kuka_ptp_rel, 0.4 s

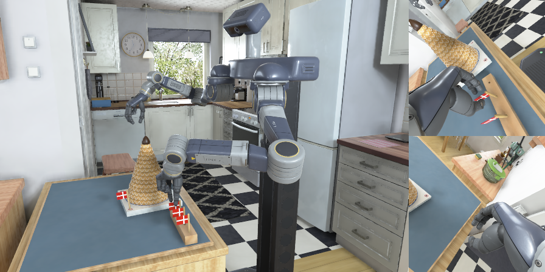R joints 86 80 -69 102 84 -75 1, 457 -386 291, 1 0 -100, 98 20 1, 23, tips 15 28 124, 24 66 125, 6 65 125, -10 40 66, -22 39 60. L joints 64 63 -92 95 96 -73 -65, 413 178 111, 0 0 -100, 1 100 0, 17, tips 15 -31 124, 24 -63 126, 6 -63 125, -10 -40 66, -21 -39 60. Torso joints 639. Base. Camera 634 1098 547, -33 -92 -22, -94 34 -1

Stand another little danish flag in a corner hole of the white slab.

R: GRIP(22.8)
L: PTP_REL {A1 0.17, A2 -1.53, A3 -1.12, A4 -1.09, A5 -1.20, A6 0.81, A7 -1.33}
L: GRIP(16.9)
